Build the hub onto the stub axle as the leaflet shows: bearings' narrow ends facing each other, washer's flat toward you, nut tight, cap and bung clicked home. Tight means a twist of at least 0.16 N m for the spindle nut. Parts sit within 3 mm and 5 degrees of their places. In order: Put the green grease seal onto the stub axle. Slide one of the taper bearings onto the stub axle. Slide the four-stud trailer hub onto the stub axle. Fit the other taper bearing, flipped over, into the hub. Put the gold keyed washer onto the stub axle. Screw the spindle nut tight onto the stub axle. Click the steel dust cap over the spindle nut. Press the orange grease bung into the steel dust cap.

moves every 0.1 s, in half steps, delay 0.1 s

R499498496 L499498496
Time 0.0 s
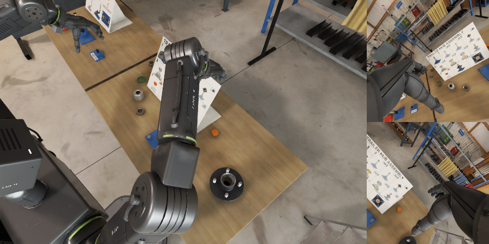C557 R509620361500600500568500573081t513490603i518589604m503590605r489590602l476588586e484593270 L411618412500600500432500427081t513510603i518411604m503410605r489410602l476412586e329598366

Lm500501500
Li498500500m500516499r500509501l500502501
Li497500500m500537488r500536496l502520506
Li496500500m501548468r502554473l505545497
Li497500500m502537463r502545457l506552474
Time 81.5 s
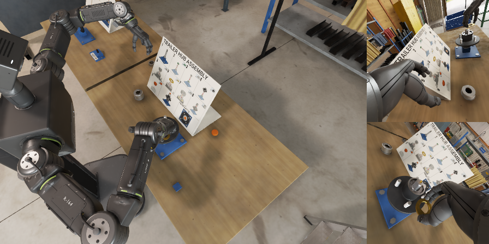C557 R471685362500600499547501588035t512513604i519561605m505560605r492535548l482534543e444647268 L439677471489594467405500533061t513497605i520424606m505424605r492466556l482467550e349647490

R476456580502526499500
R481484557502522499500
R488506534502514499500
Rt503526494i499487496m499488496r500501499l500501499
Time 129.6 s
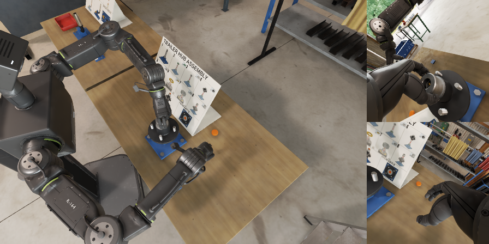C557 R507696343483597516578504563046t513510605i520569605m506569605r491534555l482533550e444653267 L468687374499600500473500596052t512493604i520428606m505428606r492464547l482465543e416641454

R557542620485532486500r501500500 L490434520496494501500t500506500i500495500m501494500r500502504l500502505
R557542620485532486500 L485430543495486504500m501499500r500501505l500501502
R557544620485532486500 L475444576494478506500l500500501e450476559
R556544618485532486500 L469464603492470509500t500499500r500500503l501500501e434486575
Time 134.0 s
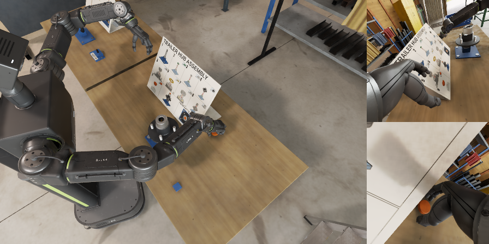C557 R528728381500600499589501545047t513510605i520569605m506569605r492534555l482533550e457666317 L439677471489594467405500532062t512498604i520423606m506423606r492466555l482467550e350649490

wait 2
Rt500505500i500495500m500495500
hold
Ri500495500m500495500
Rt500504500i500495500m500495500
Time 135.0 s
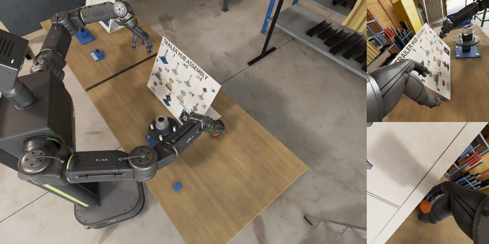C557 R528728381500600499589500545029t513517605i520559605m506559605r492534555l482533550e457666317 L439677471489594467405500532062t512498604i520423606m506423606r492466555l482467550e350649490

Rt499500500i500495500m500497500
Rt500505499i500498499m500498499
Rt501512497i499496499m499495498r500500498l501500499
Rt502520495i499494498m499493497l501500498
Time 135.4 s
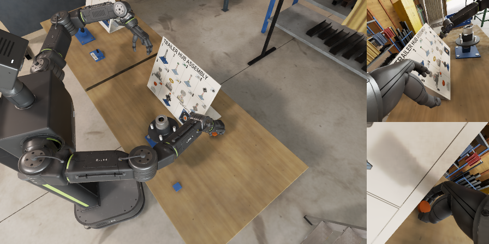C557 R528728381500600499589500545027t512517605i520557605m506557606r492534555l482533550e457666317 L439677471489594467405500532062t512498604i520423606m506423606r492466555l482467550e350649490

R499490496t502520495i499492498m499492497r500500497
R499474496i499490498m500490497l501500498
R499452498500498500500i499490497r500500498l501500498
R497434499500494500500r500500498
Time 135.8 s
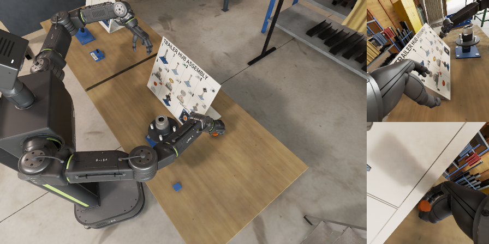C557 R528727381500600499589500545024t513520604i520557605m505557605r492534553l483533548e457665317 L439677471489594467405500532062t512498604i520423606m506423606r492466555l482467550e350649490

R497412499500490500500r500500498l500500498e507458489
R497394497500486500500e506446485 Le504494499
R497378499503484501500r499500498l500500498e504440488
R497368499501482502500
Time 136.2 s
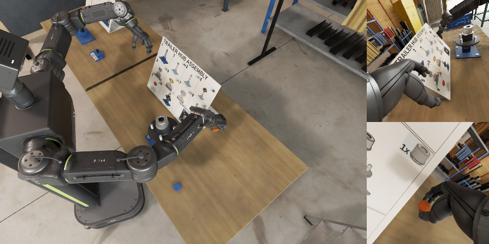C557 R528712381500600499587500550024t513520605i520557605m505557606r492533550l483533545e458656313 L439677471489594467405500532062t512498604i520423606m506423606r492466555l482467550e350648490

R499362496501482502500
R497360497500480500500m500491496r500501498l500501499
R491360497500480500500
R480362496500480500500
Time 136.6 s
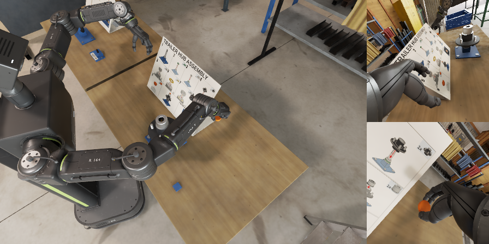C557 R528689381500600500581501559024t513520605i520556605m506557605r492534548l482533544e458647312 L439677471489594467405500532062t512498604i520423606m506423606r492466555l482467550e350648490

R458372493500480500500e492442482
R429390488500480500500e489444453
R400418485500480500500
R380448481501480502500
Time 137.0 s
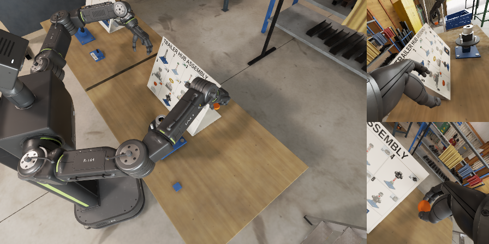C557 R521669381500600499574500568024t513520605i520556605m506557605r492534548l482534543e456637306 L439677471489594467405500532062t512498604i520423606m506423606r492466555l482467550e350648490

R367474481501480502500
R362490478501480502500
R358498480501480502500e479494423
R358502480499480504500
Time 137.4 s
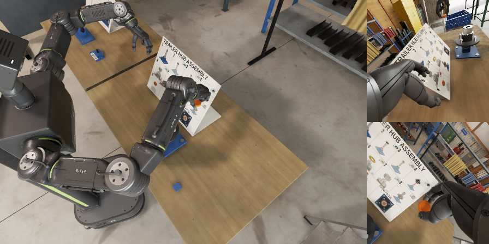C557 R499664378501600500565499576024t513520605i520556605m506557605r492534548l482534543e453636291 L439677471489594467405500532062t512498604i520423606m506423606r492466555l482467550e350648490

R358506480499480504500
R363510480499480504500
R382526482499482503500
R413548487499484503500
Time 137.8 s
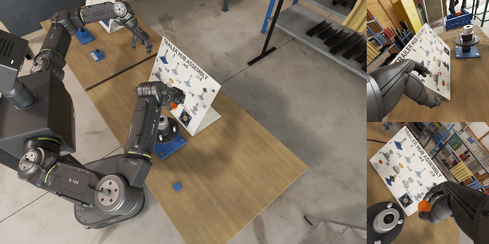C557 R477664375501600500556500583024t513520605i520556605m506557605r492534548l482534543e450636282 L439677471489594467405500532062t512498604i520423606m506423606r492466555l482467550e350648490

R446564490501486504500
R473568494501488504500e499528485
R488554496
R495532497
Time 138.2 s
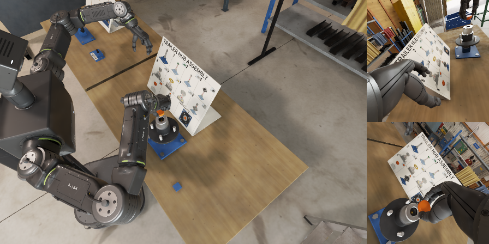C557 R468674374500600500550500587024t513520605i520556605m506557605r492534548l482534543e449640279 L439677471489594467405500532062t512498604i520423606m506423606r492466555l482467550e350648490

R496514499500498500500
R497504499
hold
hold
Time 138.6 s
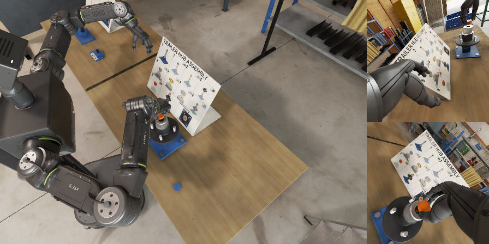C557 R468677374500600500549500587024t513520605i520556605m506557605r492534548l482534543e450641278 L439677471489594467405500532062t512498604i520423606m506423606r492466555l482467550e350648490

R499504498
R501508497
R499516498
R499520498
R497522499
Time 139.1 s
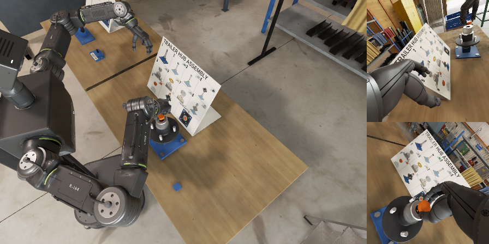C557 R468679374500600500549500587024t513520605i520556605m506557605r492534548l482534543e450642278 L439677471489594467405500532062t512498604i520423606m506423606r492466555l482467550e350648490

R499520498
hold
hold
hold
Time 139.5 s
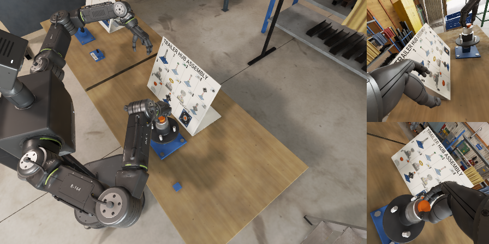C557 R468682374500600500549500587024t513519605i520556605m506556605r492534548l482534543e450643278 L439677471489594467405500532062t512498604i520423606m506423606r492466555l482467550e350648490

hold
R497500497t501510498i499496499m500495499r500501500
R497502497t501500500i500499500m500499500r500500499
Rt500499500i500501500m500501500r500499500
R499502498t500499500i500502500m500502500r500499500
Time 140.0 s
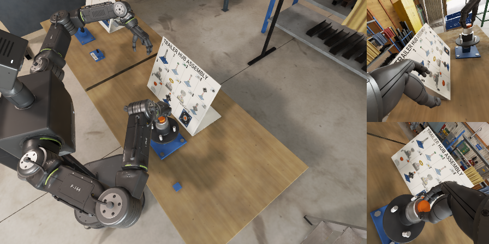C557 R468682374500600500549500587027t513518605i521557605m506557605r492534547l482534543e450643278 L439677471489594467405500532062t512498604i520423606m506423606r492466555l482467550e350648490

Rt500499500i500502500m500503500
R499500498t500498500i500503500m500504500
R497490497t500492499i500510500m500511500r500500502l500500502 L499498498
R497480497t500494500i500512500m500512500r500501504l500499503
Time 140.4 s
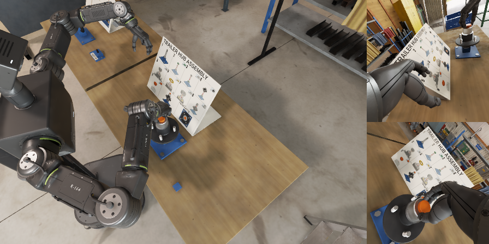C557 R468682374500600500549500587033t513515605i520561605m506561605r492534548l482534544e450643278 L439677471489594467405500532062t512498604i520423606m506423606r492466555l482467550e350648490

R499474498i499508500m500508500r500500504
R501474504t500499500i499502500m500501500l500499504
R509480514r500500502
R516488524t500501500i500499500r500500502l500500503
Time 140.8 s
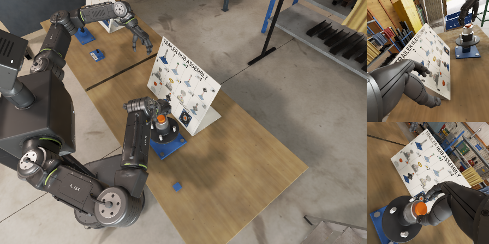C557 R468678374500600500549500587045t513511605i520568605m506568605r492534552l482532548e450642279 L439677471489594467405500532062t512498604i520423606m506423606r492466555l482467550e350648490

R521498531
R520504529r500500502
R513510519
R507512508r500500502
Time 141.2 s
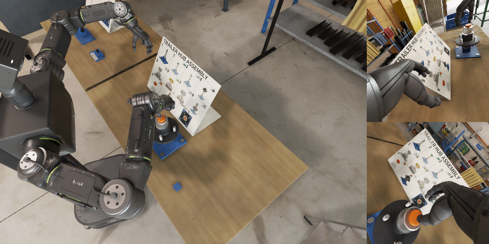C557 R472678379500600500549501587044t513511605i520568605m506568605r492534554l482533550e452641283 L440677471489594467405500532062t512498604i520423606m506423606r492466555l482467550e350648490

R500512500
R499512498
R499514498
R499518498
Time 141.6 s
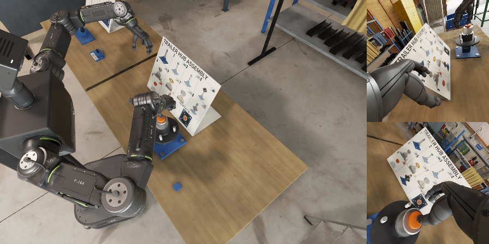C557 R472680380500600500549500587044t513511605i520568605m506568605r492534556l482533550e453642285 L439677471489594467405500532062t512498604i520423606m506423606r492466555l482467550e350648490

hold
hold
hold
R501490496
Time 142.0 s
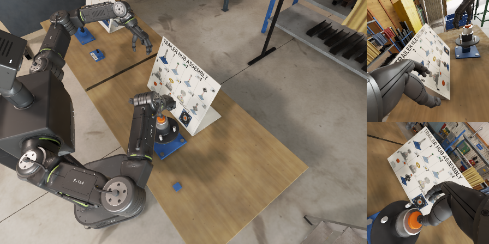C557 R472680380500600499549501587044t512511604i520568605m506568605r492534556l482533550e453643285 L439677471489594467405500532062t512498604i520423606m506423606r492466555l482467550e350648490

R499466492e495480497
R502442474
R501426451
R501432422
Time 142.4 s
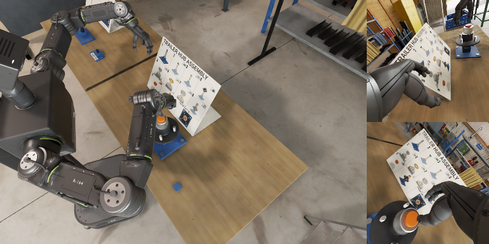C557 R473675378500600499549501587043t513512605i520568605m506568605r492534556l482533550e452640284 L440677471489594467405500532062t512498604i520423606m506423606r492466555l482467550e350648490

R505442401
R509456387
R509464381
R508468384
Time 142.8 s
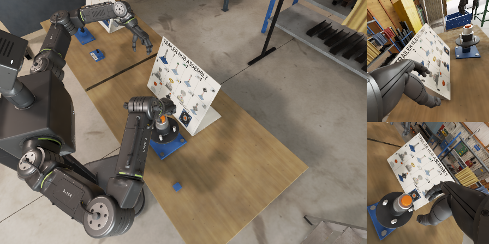C557 R474665360500600500549500587043t513512605i520568605m506568605r492534556l482533550e444639269 L439677471489594467405500532062t512498604i520423606m506423606r492466555l482467550e350648490

R506472391e445504430
R506474403e451504442
R504478417
R503486444
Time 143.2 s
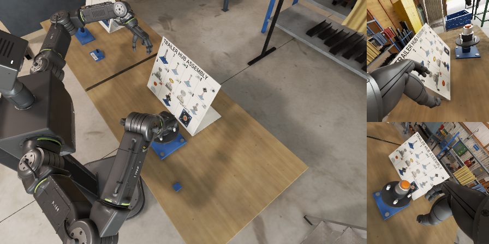C557 R475660343500600500549500587043t513512605i520568605m506568605r492534556l482533550e435641258 L439677471489594467405500532062t512498604i520423606m506423606r492466555l482467550e350648490

R501492470
hold
hold
hold
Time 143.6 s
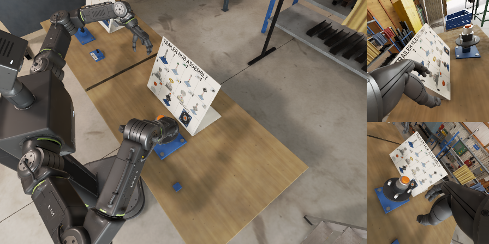C557 R476659340500600500549500587043t513512605i520568605m506568605r492534556l482533550e434641257 L440677471489594467405500532062t512498604i520423606m506423606r492466555l482467550e350648490

hold
hold
hold
hold
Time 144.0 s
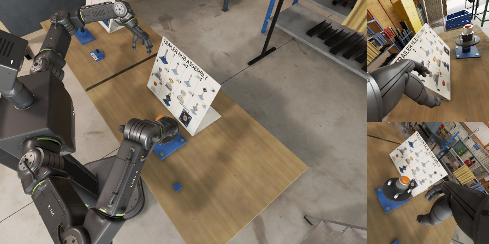C557 R475659340500600500549500587043t513512605i520568605m506568605r492534556l482533550e434641257 L439677471489594467405500532062t512498604i520423606m506423606r492466555l482467550e350648490

hold
hold
hold
hold
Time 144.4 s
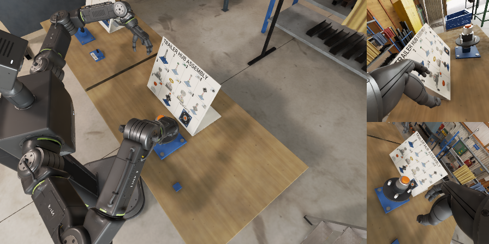C557 R475659340500600500549500587043t513512605i520568605m506568605r492534556l482533550e434641257 L439677471489594467405500532062t512498604i520423606m506423606r492466555l482467550e350648490

done
